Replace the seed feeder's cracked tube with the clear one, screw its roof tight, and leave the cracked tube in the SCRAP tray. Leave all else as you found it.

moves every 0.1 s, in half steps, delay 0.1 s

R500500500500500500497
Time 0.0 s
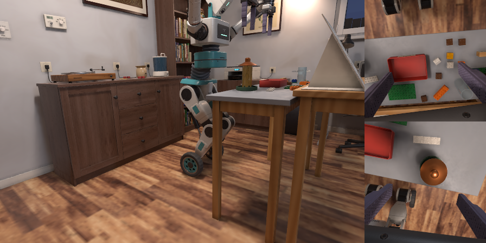C514 R595447570500600500442500418128e521392569 L650446643500600500558500582128e655391717

R500504500500514500500 L493512490496494503500
R499508497500536500491 L485530475493486506494
R500514496500560500500e498508495 L473550459489476510500
R500520496500582500493 L461568442483468517495
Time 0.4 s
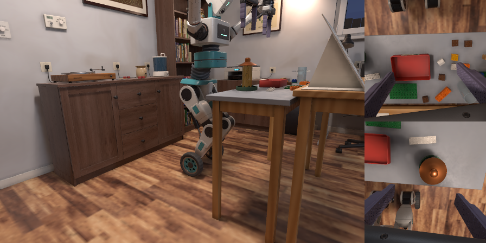C514 R595449570500600500423500436119e521393568 L646452638496600495549507587122e657393716

R498524495500596500500e497512492 L453580430479462521500
R499524493500602500494e494512493 L450584423480458524495
R499526493500604500500e496516489 L447584420480454528500
R498526495500604500493 L446584417479454530495
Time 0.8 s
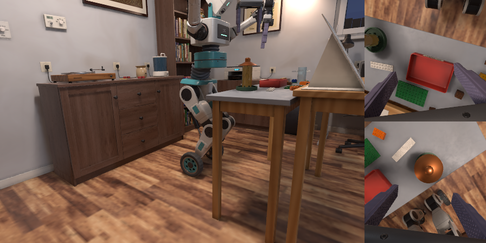C514 R595454568499600500400499507106e520395567 L635470622483596477516526595112e661402711

R500526496501606498500e495514491 L444580416480454533500e512544470
R499524493501606498494e494514493 L441578417482454538494e510548465
R497524492500604500500e498518490 L442576416484454543500e509558462
R499524493500606500493 L442574416485454546494
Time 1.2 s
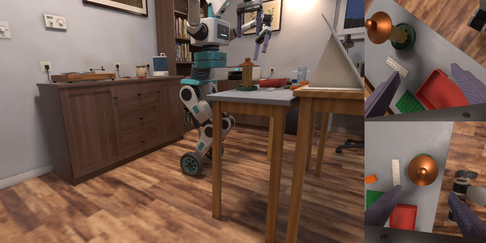C514 R594460567500600500435500576093e520398565 L623488604469585458474535590101e663413703

R500526496500606500500e498516490 L443570414487452551500
R498526495500606500494e497514492 L441568413486454558494
R499526493500606500500e496514494 L443564418490458559500
R499524493500604500493e496514494 L447558424492462560497
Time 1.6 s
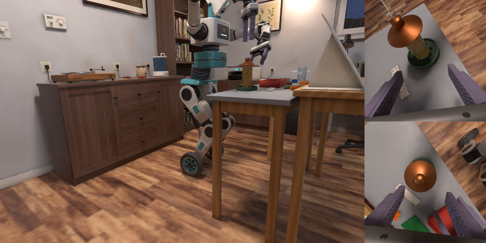C514 R594466566500600500511500599080e519401563 L610503585455565439434522572089e662433694

R498524495500604500500e497516492 L456546438493468552500
R498524495500606500494e497516492 L470534455495478540500
R499524493498606499500e496512494 L485518475497488525500
R501526494498606499493e497518492 L495508491
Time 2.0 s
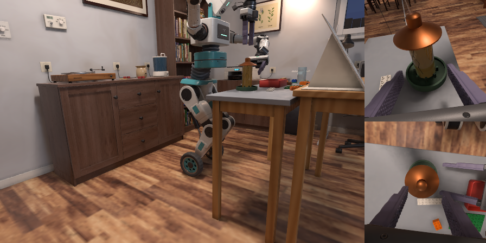C514 R594471564500600500579500561067e519404562 L602510575449548429419500558086e659455691

R500526496501606498500e498514495
R498524495501604498495e498514495
R498522495500600500500e499516493
R498524495500596500497e500510496
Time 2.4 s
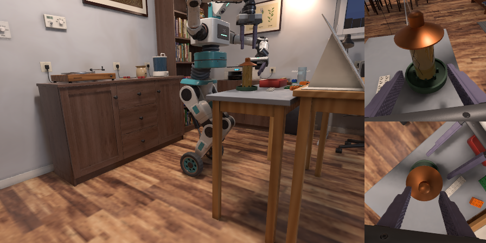C514 R594476563500600500599500487055e518408560 L602510575449547428419500558086e659455691

R500518496500578500500e498502499 L500500500500498500500
R499512497500556500500e496504498 L500500500
R499508497500534500500e499508497
hold
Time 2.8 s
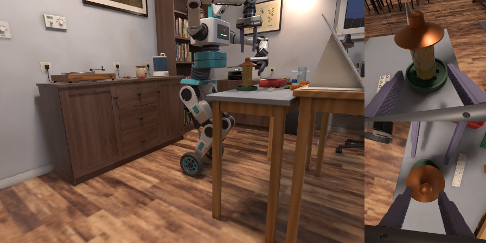C514 R593480562500600500583500445052e518409560 L602510575449547428418500557086e659454691

hold
hold
R500516500500508500496 L490504484
R500534500500516500492 L479510466500500500497
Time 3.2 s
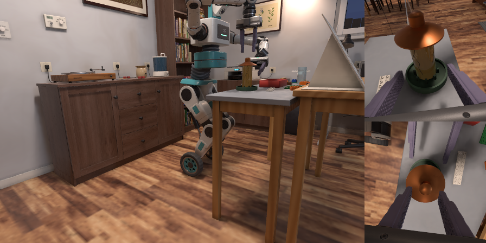C514 R593481562500600500581500442052e518410560 L602511574449547428418500557086e658455690

R500542500500518500500 L467516452
R500540500500518500488 L463518443
R500532500501516498500 L464518445
R500524500501514498500 L469514453
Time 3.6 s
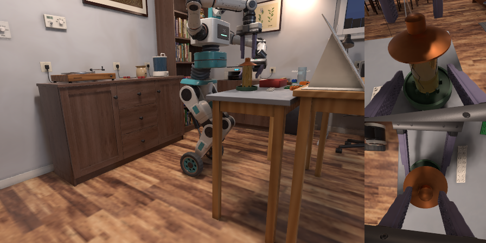C514 R593489562500600500573500432052e519412559 L594514562449547428418500558083e648460680

R500514500500508500500 L477512465500500500495
R500510500 L483508474
L490504484
L495502491
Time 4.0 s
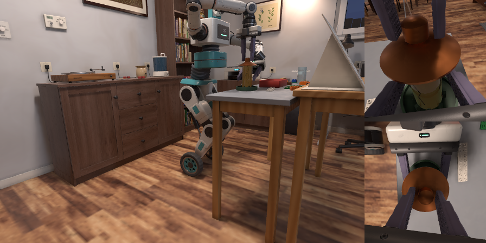C514 R593492562500600500570500429040e519413558 L590516556449547428419499558078e641463675

L499502497
hold
hold
R500500500500500500479 L500500500498500499473
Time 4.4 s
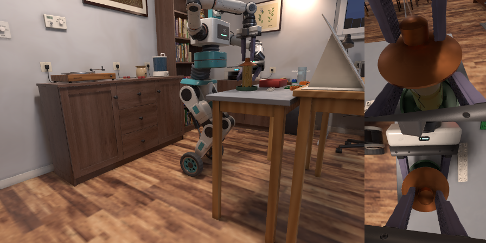C514 R593492562500600500570500429040e519413558 L589516556449547428418500558078e641463674

hold
hold
hold
hold
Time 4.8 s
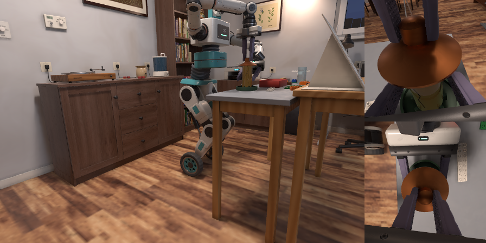C514 R594492562500600500570500429029e519413558 L589516556449547428418500558055e641463674

hold
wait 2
R499500502500486500500 L500504500
R499500502500466500500 L501510503
R499500502500430500500 L500512504
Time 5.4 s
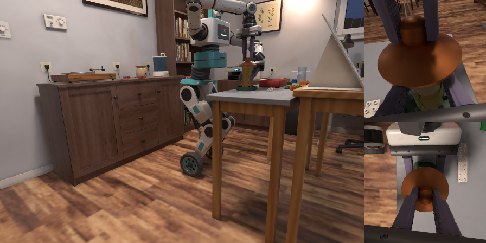C514 R594492562500600500575500434028e519413558 L589516556449547428418500558055e641463674

R498500499500398500500
R498500499500386500500 L500514504
R498498499500384500500
R498498499498384499500e498504499
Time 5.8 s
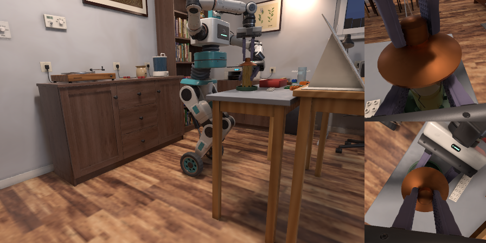C514 R594492562500600500600500502028e519416557 L590516556449546427418500557055e641464675

R500498500497384501500
R500498500497384501500 L501512503
R500498500500386500500 L499508502
R500498500499386502500e501506498 L499506502
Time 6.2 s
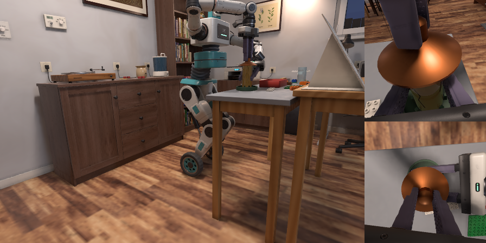C514 R593492562500600500563500578028e518418557 L589516556449546427418500558055e641464675

R500498500499384502500
R500498500499384502500e500500500 L499504502
R500498500497386501500
R500496500497386501500
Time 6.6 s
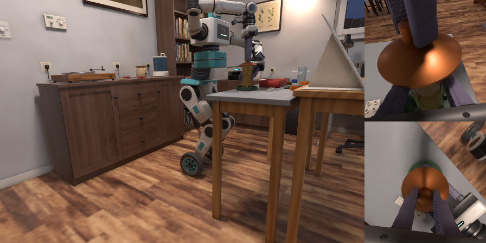C514 R593492562500600500480500598028e518419557 L589516556449546427418500558055e641464675

R500496500497386501500 L500504500503500499500
R500496500500386500500e500500500
R500496500500386500500
R499496502498386499500
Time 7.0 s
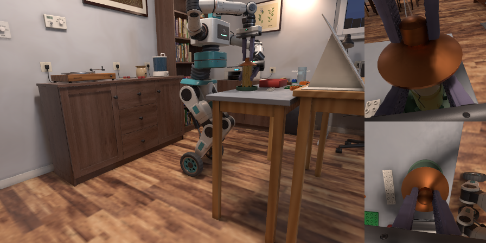C514 R593492562500600501412500548028e519420556 L589516556449547428418500558055e641463674

R499496502498386499500
R500496500497386501500e498500499
R500496500499386502500
R500496500500386500500
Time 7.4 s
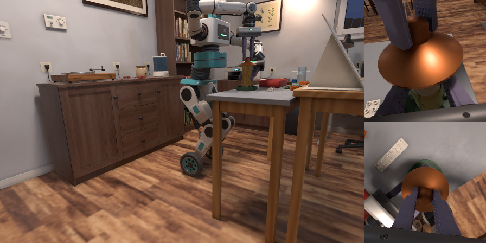C514 R594492562500600500407500464028e519421556 L590516556449547428418500558055e641463674

R499494502498394499500
R499494502498434499500e497496501
R500496500500476500500
hold
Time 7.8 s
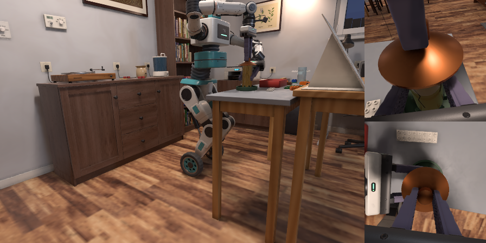C514 R593492562500600500445500416028e518422556 L589516556449547428418500558055e641463674

hold
R500500500500500500500
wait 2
L499504502
R500500500500502500510
R500500500500500500508
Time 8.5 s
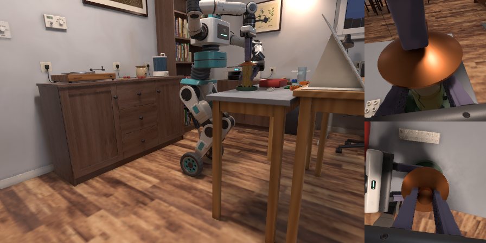C514 R594492562500600500446500416028e519422556 L590516556449547428418500557055e641463674

R500500500500500500500
hold
R498500499500504500500
R498498499498542499500
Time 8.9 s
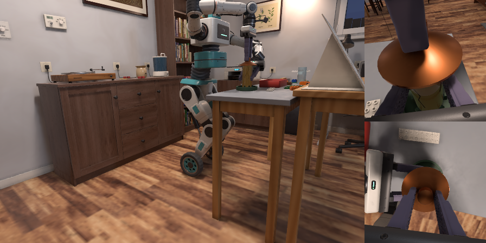C514 R594492562500600500445500417036e519422556 L590516556449547428418500557055e641463674

R500496500498588499500
R500498500500612500500e499492502
R500500500503616499500
R500500500501618498500
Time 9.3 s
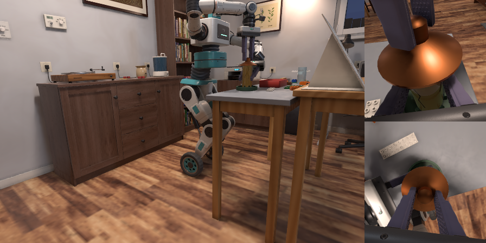C514 R593491562500600500402500478036e519421556 L590516556449547428418500557055e641463674

R500500500500618500500e497492501
R500502500500616500500
R500502500501618498500
R500500500501618498500e499494502
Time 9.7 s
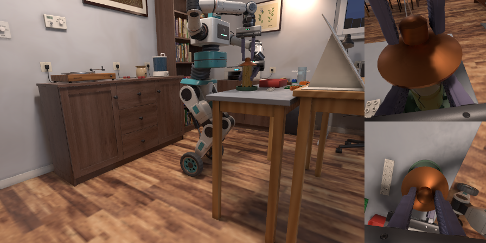C514 R593491562500600500422500562036e518420556 L590516556449547428418500557055e641463674

R501500498501618498500
R501500498500618500500
R500502500502616501500e499490502
R502502501501616498500
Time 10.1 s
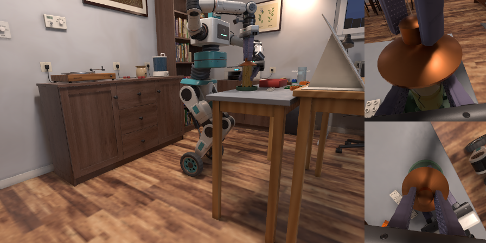C514 R593492562500600500500500600036e519418557 L590516556449547428418500557055e641463674

R502500501501618498500
R498502499500618500500
R498502499500618500500e501490503
R500500500500616500500
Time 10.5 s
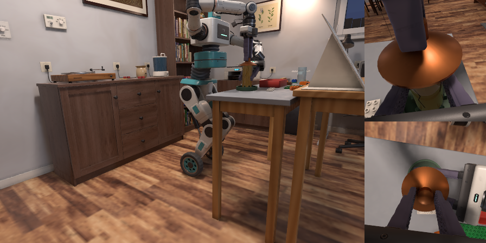C514 R593492562500600500578500562036e519417557 L590516556449547428418500557055e641463674

R502498501501616498500
R500500500501618498500e501490503
R500500500500618500500
R500500500500618500500
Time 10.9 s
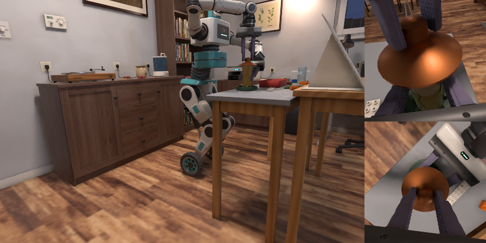C514 R593491562500600500598500478036e519415558 L590516556449547428418500557055e641463674

R500502500501614498483e498490504
R500500500503576499500
R500498500502530501500
hold
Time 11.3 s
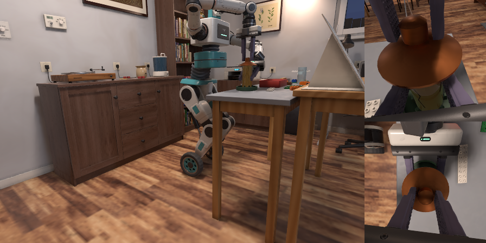C514 R594491562500600500570500429029e519414558 L590516556449547428418500557055e641463674

hold
hold
R500502500500496500500
R500502500500460500500
R500500500499414502500
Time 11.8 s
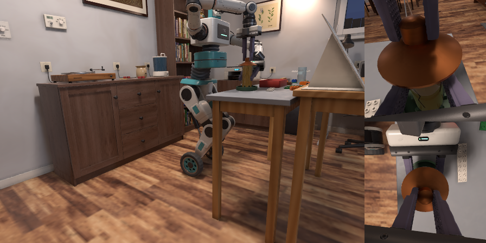C514 R594491562500600500574500433029e519414558 L590516556449547428418500557055e641463674

R500500500497388501500
R500500500500382500500e496506498
R500500500500382500500
R500500500500384500500
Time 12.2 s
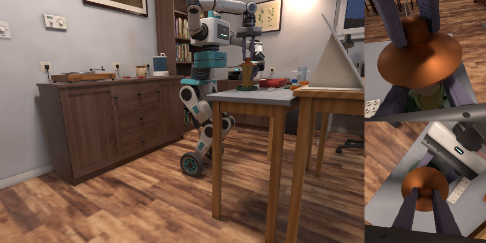C514 R594491562500600500600500510029e519416557 L590516556449547428418500557055e641463674

R500500500500384500500
R500500500498382499500e500502500
R500500500497382501500
R500498500497382501500
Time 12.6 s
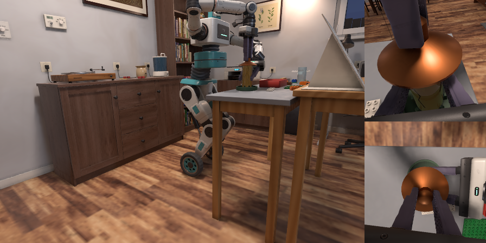C514 R594491562500600500555500584029e519417557 L590516556449547428418500557055e641463674

R500498500499382502500
R500498500499382502500e501504498
R500498500498384499500
R500498500498384499500
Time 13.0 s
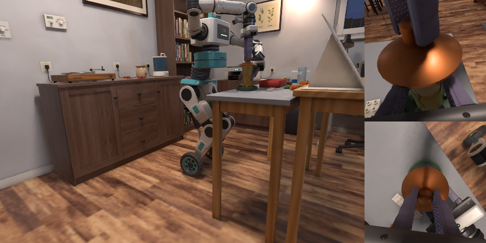C514 R593491562500600500469500595029e518419556 L590516556449547428418500558055e641463674

R500498500497382501500e500500500
R500498500497382501500
R500498500498382499500
R499498502500382500500
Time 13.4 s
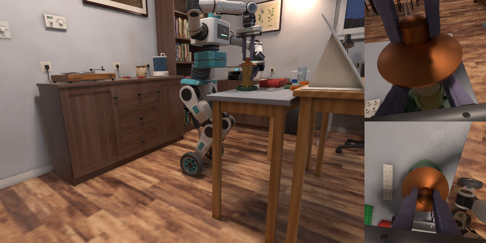C514 R594491562500600500407500535029e519421556 L590516556449547428418500557055e641463674

R499496502500384500500e500500500
R499496502498384499500
R499496502498382499500
R500496500499386502500
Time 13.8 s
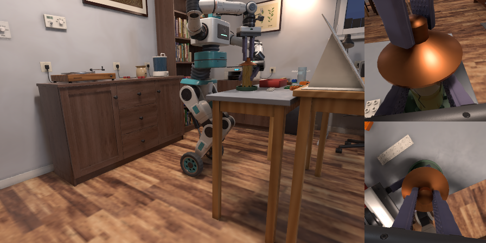C514 R594491562500600500414500449029e518422556 L590516556449547428418500558055e641463674

R500496500499422502500e500498500
hold
R499496502500494500500
hold
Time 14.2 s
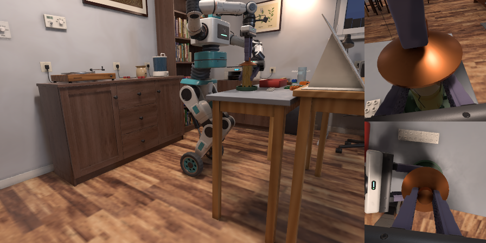C514 R594491562500600500445500416029e519422556 L590516556449547428418500558055e641463674

hold
R500500500
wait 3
R500500500500500500510
R500500500500500500508
hold
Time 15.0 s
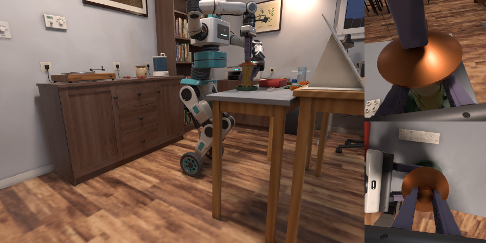C514 R594491562500600500446500416029e519422556 L590516556449547428418500557055e641463674

hold
hold
R500500500500532500500
R500498500500580500500
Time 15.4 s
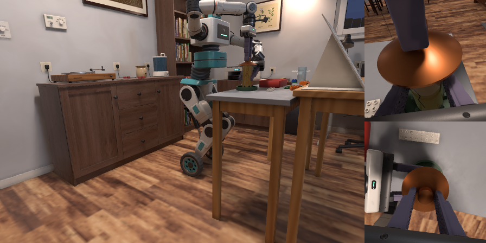C514 R594491562500600500443500418037e519422556 L590516556449547428418500557055e641463674

R498498499500608500500
R500500500500616500500e499490502
R500500500500618500500
R500500500501618498500
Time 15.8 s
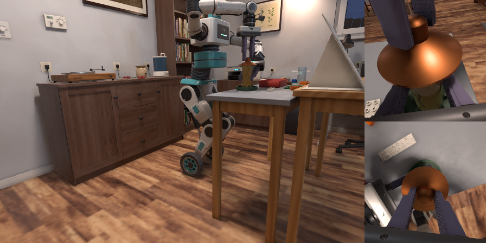C514 R594491562500600500401500484037e519421556 L590516556449547428418500557055e641463674

R500502500501618498500e499494502
R500502500501618498500
R501500498500618500500
R499500497500618500500e499492502
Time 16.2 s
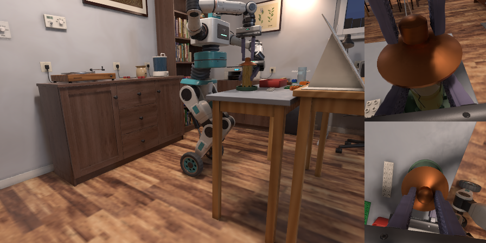C514 R594491562500600500426500568037e519420556 L590516556449547428418500557055e641463674

R500502500501616498500
R500502500501616498500
R500500500501618498500e499492502
R500500500501618498500
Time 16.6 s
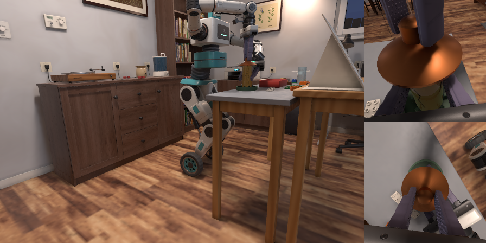C514 R593491562500600500506500600037e519418557 L590516556449547428418500557055e641463674

R500500500502618501500
R500502500502618501500e504492502
R500502500500616500500
R500500500500616500500
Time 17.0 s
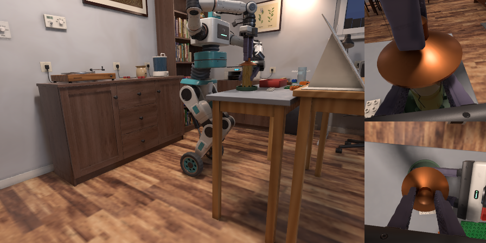C514 R594491562500600500582500557037e519417557 L590516556449547428418500557055e641463674

R500502500500618500500e501490503
R500500500500618500500
R500498500501618498500
R500500500501616498483e501492503
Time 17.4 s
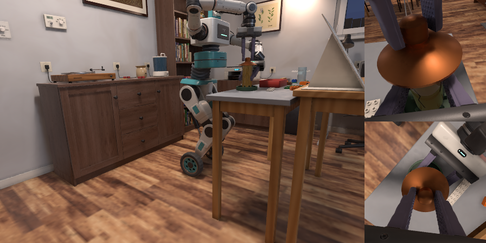C514 R594491562500600500596500472037e519415558 L590516556449547428418500557055e641463674

R500502500500586500500
R501500498500538500500
hold
R498500499500500500500
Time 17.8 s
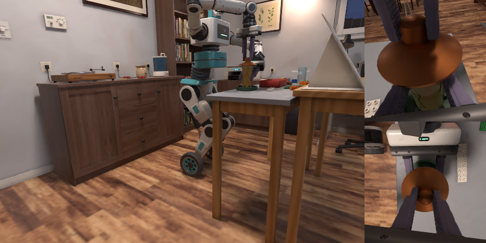C514 R594491562500600500570500429029e519414558 L590516556449547428418500558055e641463674

R498500499500468500500
R498500499500420500500
R498500499499392502500e501504498
R498500499499384502500
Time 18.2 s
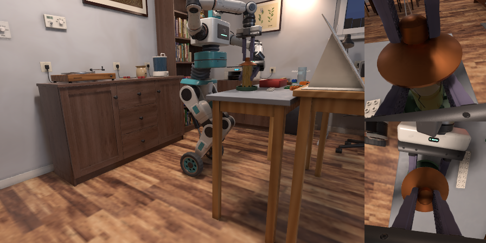C514 R594491562500600500592500461029e519415557 L590516556449547428418500557055e641463674

R498500499499382502500
R498498499499382502500e498504499
R500498500497382501500
R500498500497384501500
